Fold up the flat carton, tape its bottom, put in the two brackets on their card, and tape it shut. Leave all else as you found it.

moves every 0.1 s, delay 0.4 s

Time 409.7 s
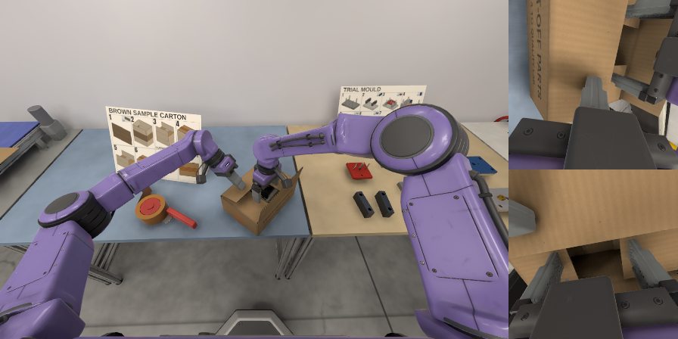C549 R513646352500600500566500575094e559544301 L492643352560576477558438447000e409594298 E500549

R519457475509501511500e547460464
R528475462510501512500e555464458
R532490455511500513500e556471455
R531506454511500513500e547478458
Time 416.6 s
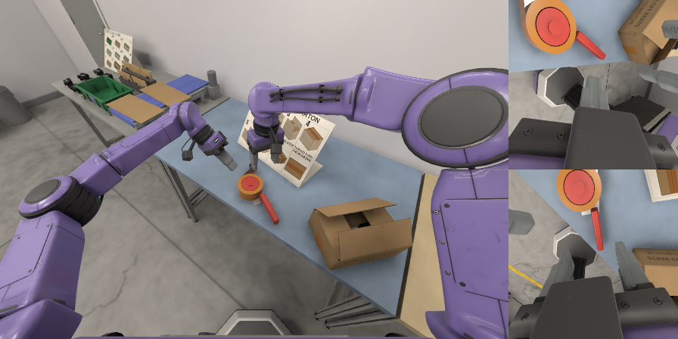C549 R510616355500600500591500541061e558532294 L485621358560577477558439447000e408583299 E500549

R500557499e493530515
R500554499e494531514
R500538500
R500519500
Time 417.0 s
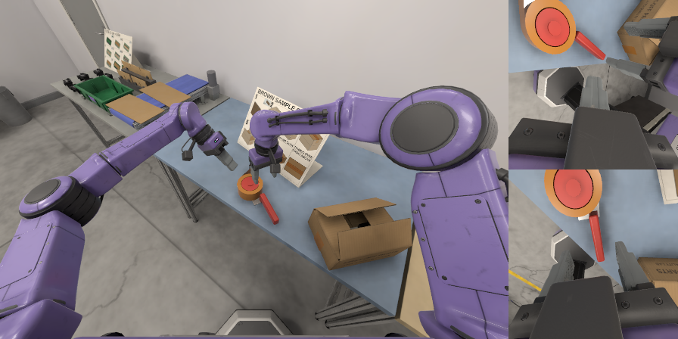C549 R511636355500600500591500541061e555540298 L485621358560577477558439447000e408583299 E500549

hold
hold
hold
hold
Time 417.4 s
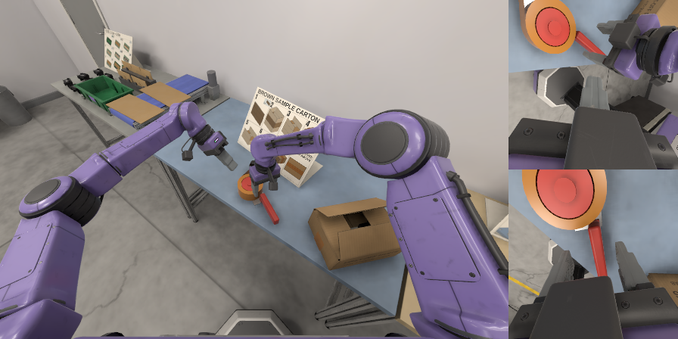C549 R511652355500600500591500541061e554548302 L485621358560577477558439447000e407583299 E500549

R502515500
R504530500
R504542499
R502543500
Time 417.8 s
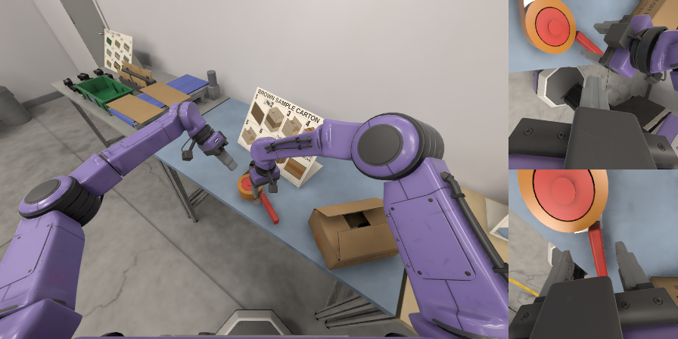C549 R511653355500600500591500541061e554548302 L485621358560577477558439447000e408583299 E500549

R501536500
R501526500
R500514500
hold
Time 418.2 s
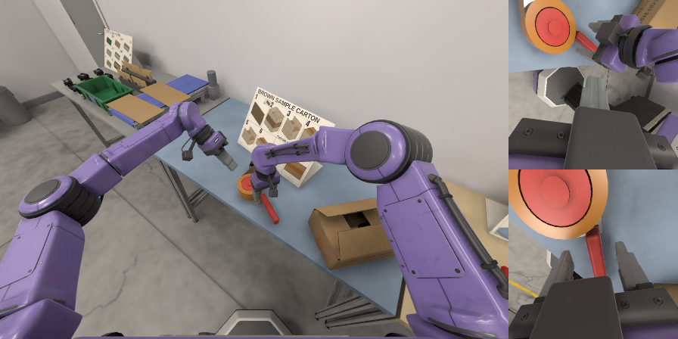C549 R512663354500600500591500541061e552556304 L485621358560577477558439447000e408583299 E500549

hold
R500500500500501500460
R500500500500501500460
R500500500500500500460
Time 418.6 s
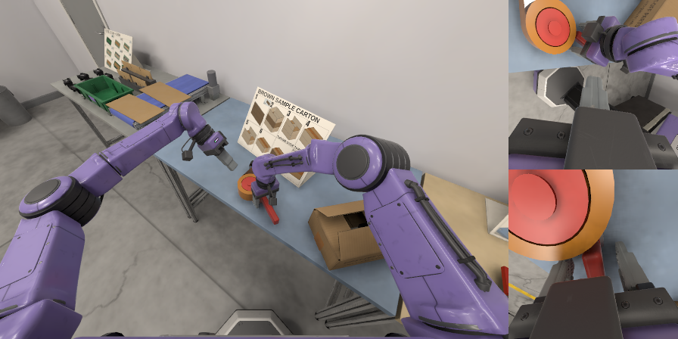C549 R512671355500600500591500541061e551561305 L485621358560577477558439447000e408583299 E500549

hold
R500500499500500500460
R500500499500500500473
hold
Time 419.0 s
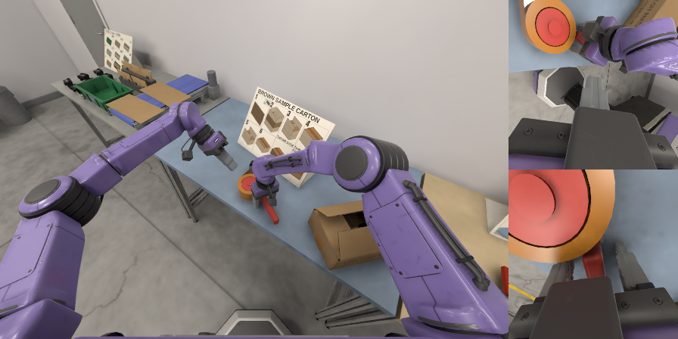C549 R512672355500600500591500541061e551561305 L485621358560577477558439447000e408583299 E500549

hold
R500490500
R500478500
R500457501
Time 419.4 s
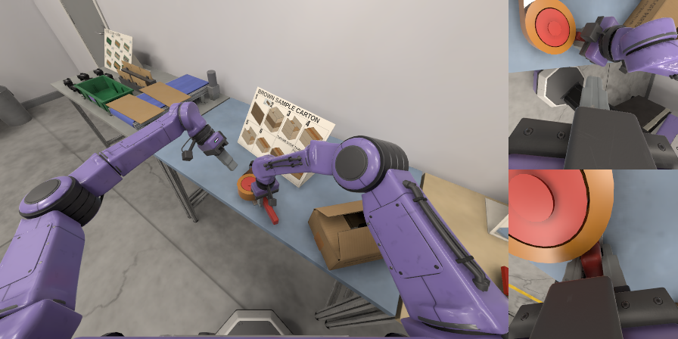C549 R512672354500600500591500541026e551560305 L485621358560577477558438447000e408583299 E500549

R501442499e514459490
R509439490
R519446480
R525453474
R528457471
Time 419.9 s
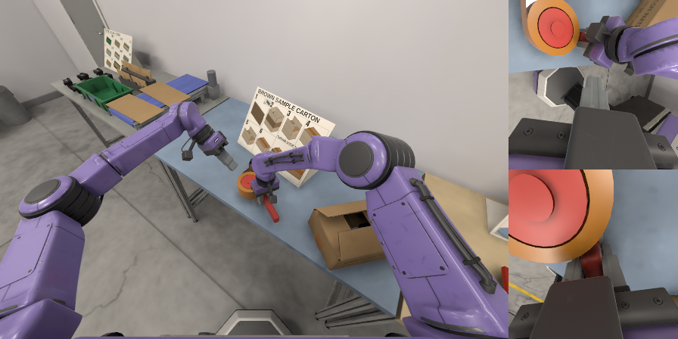C549 R512663354501600500591500541026e552552303 L485621358560576477558438447000e408583299 E500549

R529458471
R529458470
R528458470
R528458470e533469465
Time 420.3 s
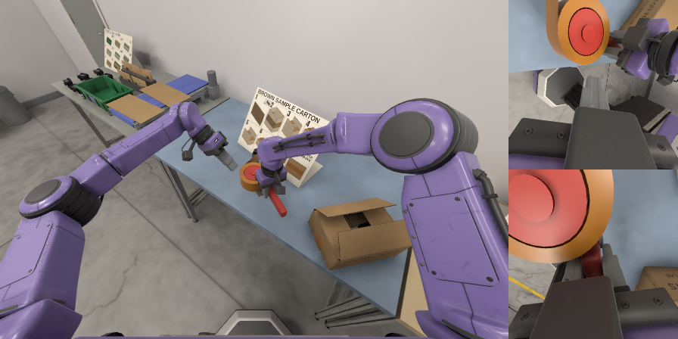C549 R518645348500600500591500541026e561536296 L485622358560576477558438447000e408583299 E500549

R529458470
R527460472
R519472480
R509485490
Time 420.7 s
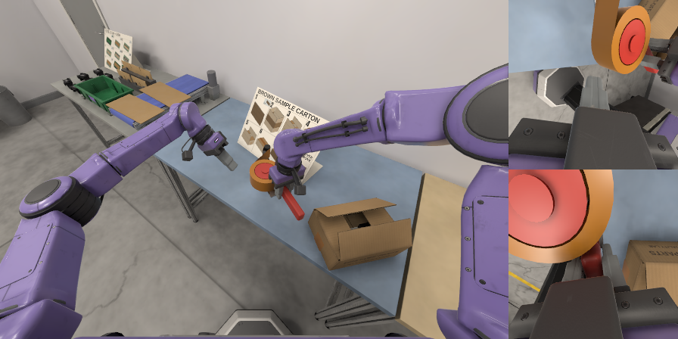C549 R528631338500600500591500541026e571523285 L485622358560576477558438447000e408583299 E500549

hold
hold
hold
hold
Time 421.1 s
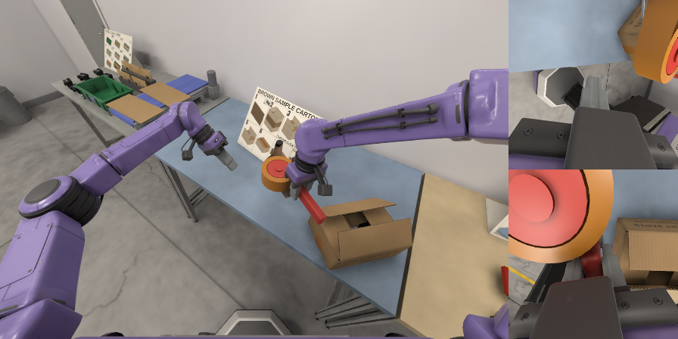C549 R536619330500600500591500541026e579516276 L485621358560577477558439447000e407583300 E500549

B500500497
B499500489
B498500476
R501498499 B497500462
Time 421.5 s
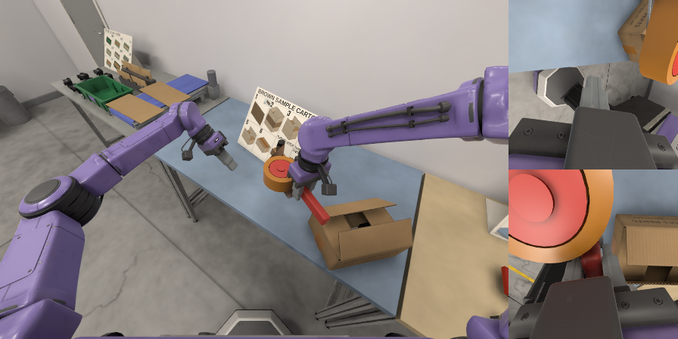C549 R537619329501600499591500541026e579516275 L485621358560576477558438447000e408583299 E500549

R503498499501501502500 L503499499 B496500450
B495500441
L503499499 B495500434
B494500428
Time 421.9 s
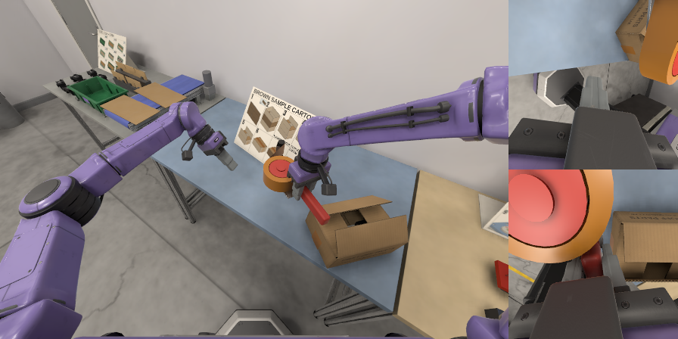C549 R537619329501600499591499541026e581516274 L486621358560576477558438447000e410583300 E500549

B494500424
R500498499 L500500499 B494500423
B494500425
B494500429
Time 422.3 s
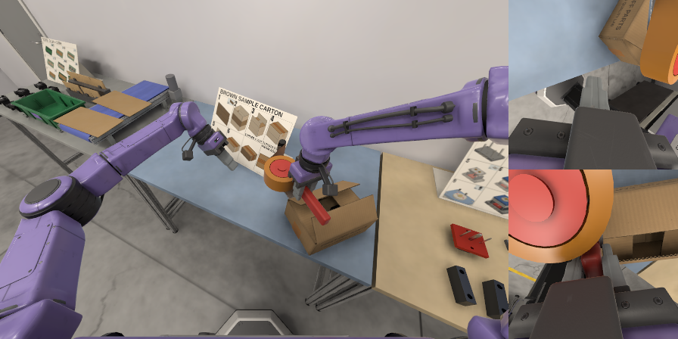C549 R537619329500600499592500540026e581516272 L486621358560577477558438447000e410583302 E500549

B495500434
B495500442
R498499500 B496500452
L498499499 B497500464
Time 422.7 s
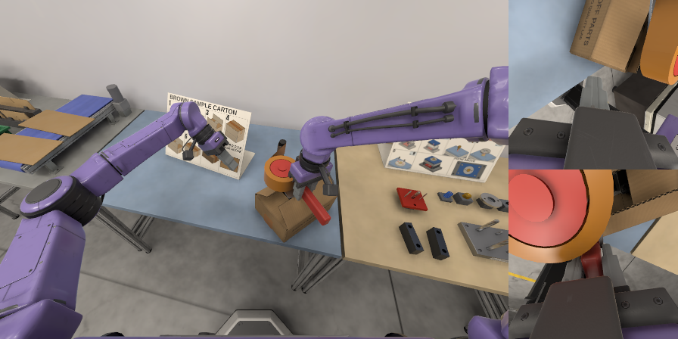C549 R537619329500600499592501540026e581516272 L486621358560577477558438447000e410583301 E500549

B498500476
R497498500501499500500 L497500500 B499500489
R497498500 L497500500
hold
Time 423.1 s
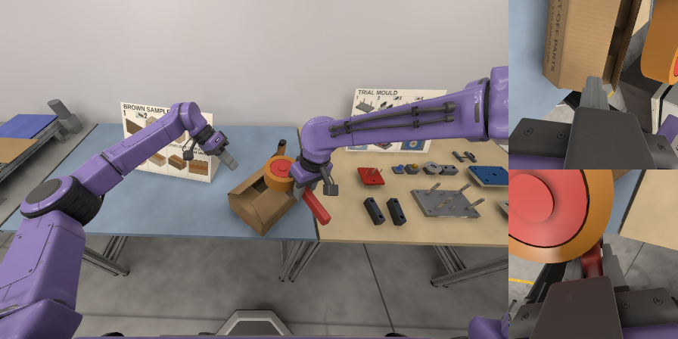C549 R537619329500600499592501540026e580516274 L486621358560577477558439447000e408583300 E500549

hold
hold
hold
R500496510505512506500 L504500495503500503511
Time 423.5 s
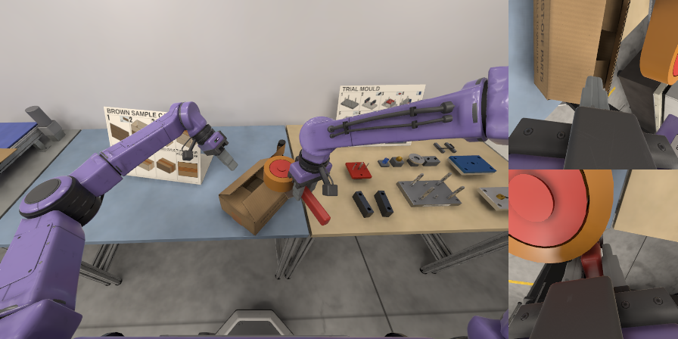C549 R537619329500600500591500541026e579516275 L485621358560577477558439447000e407583299 E500549

R499494521509523512500 L506501491506500506522
R498492530510532517500 L507501489509499508500
R499492532510533519500 L508501488509499509511
R500491533509534521500 L509500487509499509500
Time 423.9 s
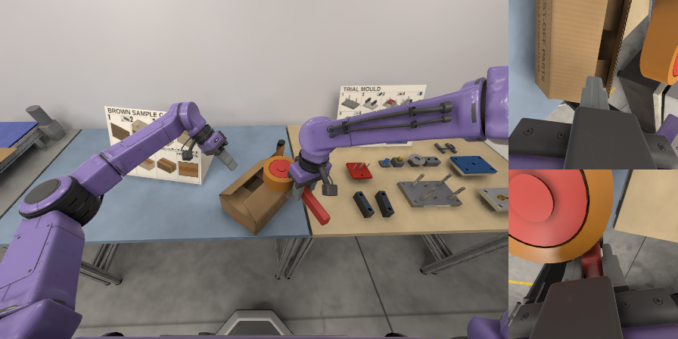C549 R537619329500600500591500541026e580516275 L485621358560577477558439447001e407583299 E500549

R499490533508533522500 L509501488509499509511
R499490533506533523500 L508501488509499509500
R499490533504532524500 L508502487508500510511
R499490532503531526500 L508501487508500510500
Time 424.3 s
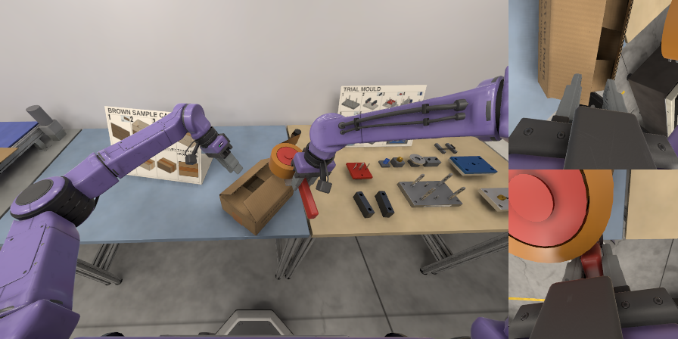C549 R536617339484598513599516506026e583516273 L488622354553584486564450442033e405581298 E500549

R500490532502530527500 L509501487508500510511e503495502
R501489532500530528500 L510502487509500510500e508517503
R501489532498529529500 L509502488509500509509e510530502
R500489532497527530500 L506506491508500509500e512532502
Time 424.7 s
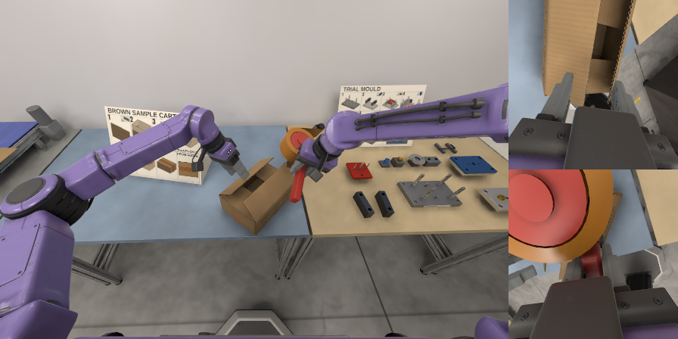C549 R536614351466590528586542470026e589519274 L491622350543590495569464438055e404578298 E500549

R499489532497525531500 L503510494507499508510e511526501
R499488532496524532500 L502513495507499509500e510520501
R500488532494522533500 L502513496507499509509e510517501
R501487531493521534500 L502513496507500509500e509514501
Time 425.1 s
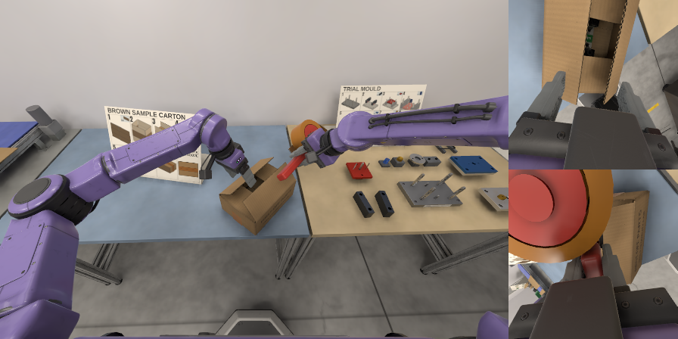C549 R536611362450576542552564444026e598526277 L494623346532595505573479435075e407585299 E500549

R502488531492519535500 L502514496507500508500e510513501
R502487531492517535500 L501521497e506516498
R502487531491515536500 L500528498e503519495
R503487530490513536500 L500532499501500501500e502521493
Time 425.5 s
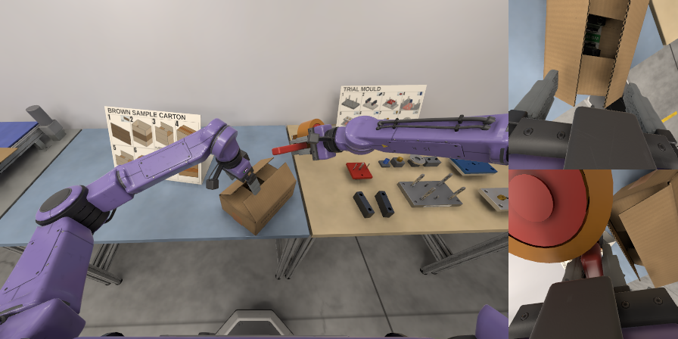C549 R535608373438558552508571430026e609540280 L495628344522597513575492434094e410592299 E500549

R503488530489512537500 L500532499e502521493
R504488530489510537500 L499530499e502519493
R503490530489508537500 L499527499
R502498527490505534500 L499523500
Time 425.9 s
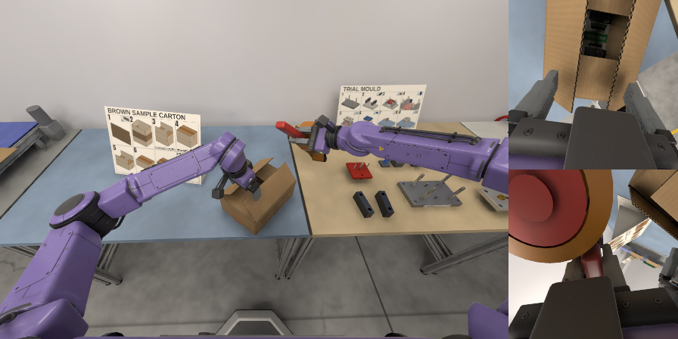C549 R535604384429536560465556425026e616559283 L495635344516597518575500434094e412598298 E500549

R500506523491503530500 L499519500
R500508515494502520500 L499514500
hold
hold
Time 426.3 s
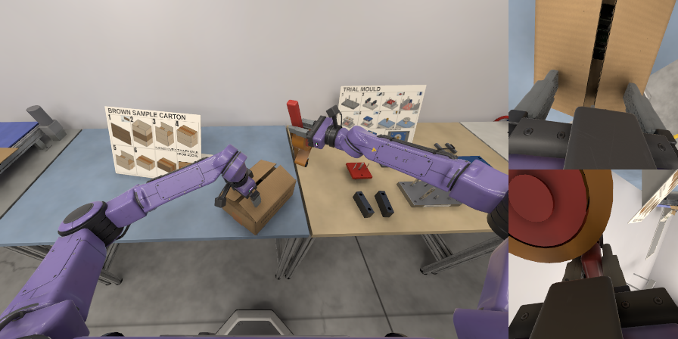C549 R536601394425512564439524424026e614576288 L495644344516597519575501434094e412603296 E500549

R500499500500500501500
R499499500
hold
hold
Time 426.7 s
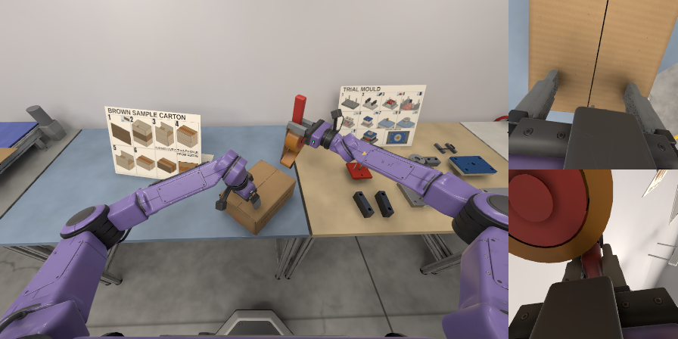C549 R536603399425500566434504425026e612583289 L495646344516597519575500434093e412604296 E500549

R499499501500500499500
hold
hold
hold
R491514490501500499500
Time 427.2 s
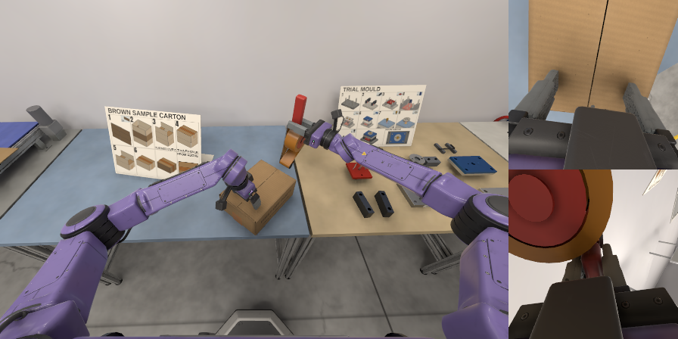C549 R536603399425500566434503425026e612582289 L495646344516597519575500434093e412604296 E500549

R483526480
R479529474
R480518476499500502500
R485508483498500503500
R491501491497500503500
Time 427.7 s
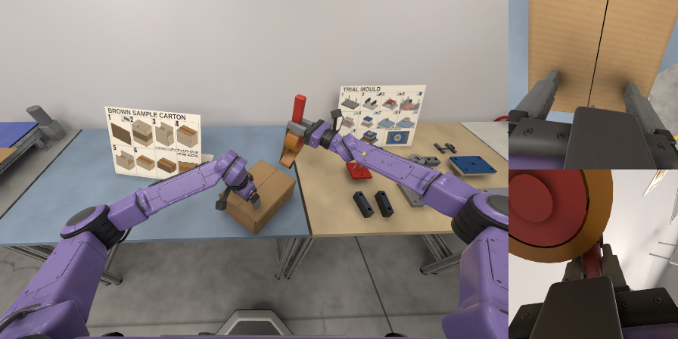C549 R534605397425501566434505425026e612585288 L495646344516597519575500434093e412604296 E500549

R495495496
R496489497
R497484498
R497482498
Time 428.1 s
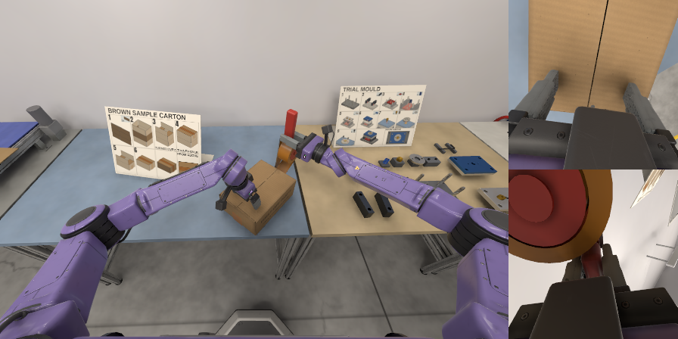C549 R529611390425500566434505425026e614591285 L495646344516597519575500434093e412604296 E500549

R497482499
R496481499497499503500
R497477499500499500500
R497473498503500497500
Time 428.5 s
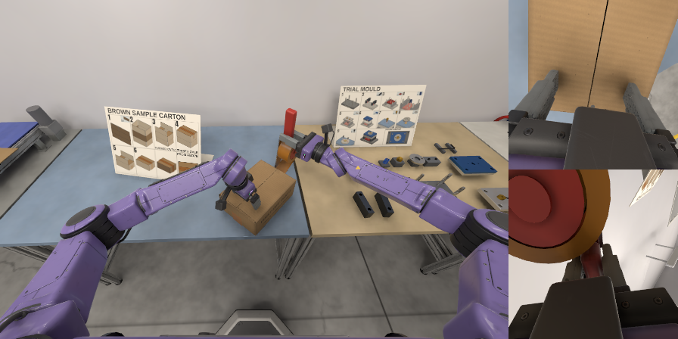C549 R529608390425501566434505425027e615588285 L495646344516597518575500434093e412604296 E500549

R493474494505500495500
R488480488507500495500
R483491483508500494500
R481499480507500495500
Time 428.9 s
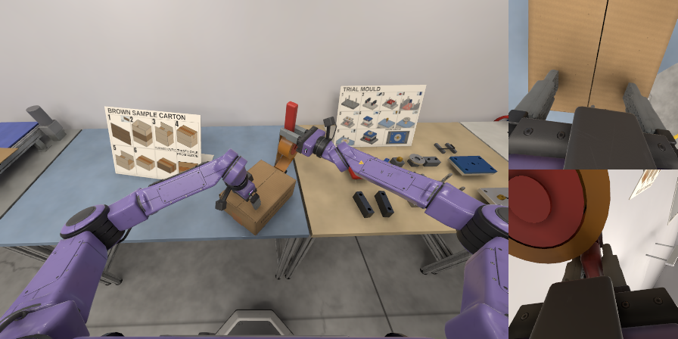C549 R528601390425501566434506425027e616584285 L495646344516597518575500434093e412604296 E500549

R485505484505500496500
R490507488504500497500 L498506501498500499460
R486507484504499496500 L492504506493500493500e497514491
R477507476504499495500 L485502513488500487460e493518487
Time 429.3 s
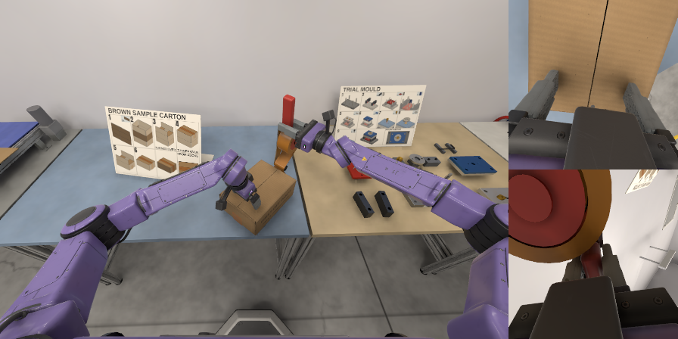C549 R524596385425501566435516426026e617587283 L495646344516597519575500434093e412604296 E500549

R472507471504500495500 L482501515483500481460e493518487
R470507469504500496500 L480502518482500480460
R470507470503500497500 L484504515481500478470
R471507470503499497500 L487504512481500479488
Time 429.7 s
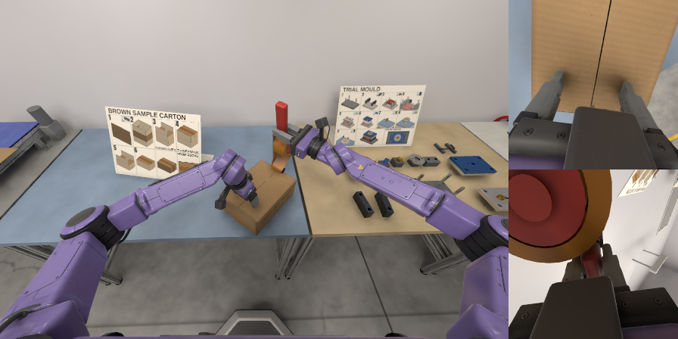C549 R519597380425500566436524427026e617593282 L494646345520597515575495434053e412607294 E500549

R472507469502499497500e489526493 L490503510482500479500
R471507469502500497500e488524494 L493503508483500480500
R469508468503500497500 L495503507488499486500
R467509467504500496500
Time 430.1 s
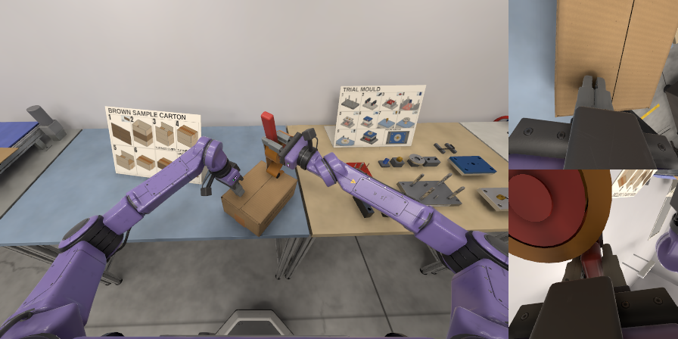C549 R509597369425500566437533429026e614606278 L488646350542590495570464438000e410610291 E500549

R466510466504499495500
R466511464505499495500
R465512464505499494500
R464513463505500494500
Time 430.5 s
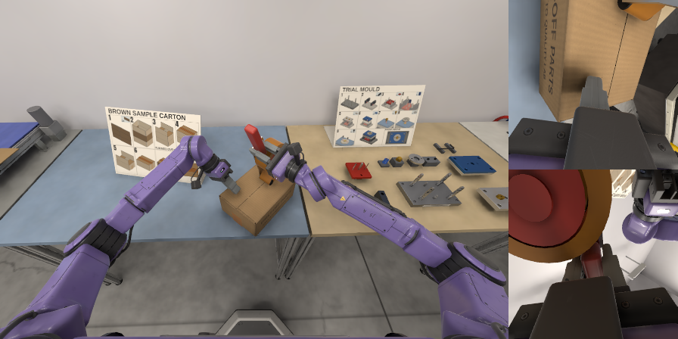C549 R500598358425500566439540432026e609614277 L487646352560577478559439447000e412612291 E500549

R464513464505500494500
R464514464505499495500
R465514464505499494500
R465515464505499494500e473522493
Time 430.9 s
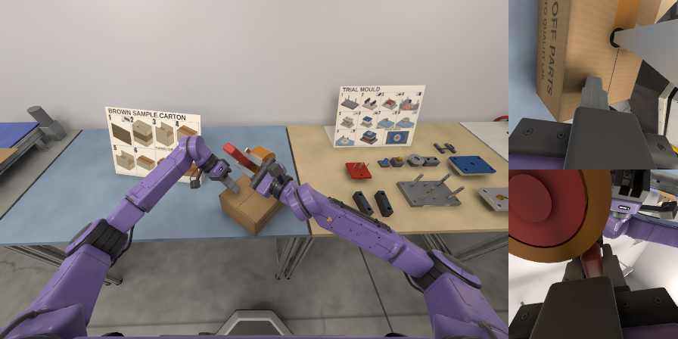C549 R489600345425500566444552436026e603621276 L486646352561576478559438448000e412612292 E500549

R466516464505499494500
R466516464505499495500
R466517464504499495500
R465517465505499494500
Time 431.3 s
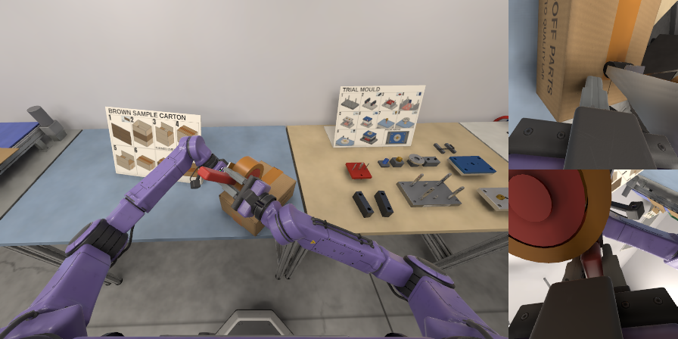C549 R477603332425500567449564443026e594628275 L486646352561576478559438448000e412612292 E500549

R465516465507499492500 L498507504
R467517466510499490500e470514490 L498509504
R474525472510499490500e479513487
R483531482510499491500
